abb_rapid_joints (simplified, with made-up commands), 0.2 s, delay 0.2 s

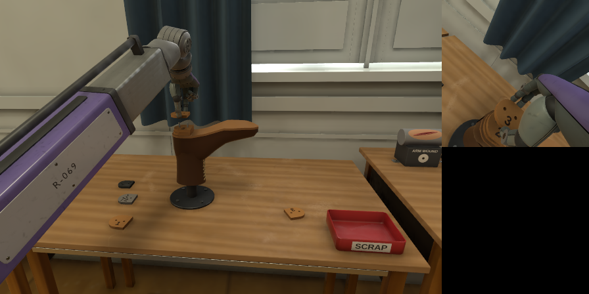R joints 13 114 146 14 -79 -20, 715 -99 296, 0 1 -100, 99 14 0, 45, tips 16 18 122, 23 79 123, 6 76 123, -8 28 64, -16 31 56. Torso joints 483. Camera -115 -392 513, 91 19 -36, 19 -98 -2
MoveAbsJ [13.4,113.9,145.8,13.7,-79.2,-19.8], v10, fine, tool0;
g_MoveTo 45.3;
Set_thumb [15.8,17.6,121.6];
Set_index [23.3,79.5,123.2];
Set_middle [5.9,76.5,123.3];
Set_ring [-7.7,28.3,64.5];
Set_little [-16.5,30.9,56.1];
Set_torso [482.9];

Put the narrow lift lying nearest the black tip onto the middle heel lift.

MoveAbsJ [14.5,113.1,139.2,14.0,-78.9,-21.0], v150, fine, tool0;
g_MoveTo 30.5;
Set_thumb [15.1,28.4,119.5];
Set_index [23.3,78.8,123.1];
Set_middle [5.9,66.0,120.8];
Set_ring [-8.0,28.5,63.1];
Set_little [-16.2,30.9,57.4];
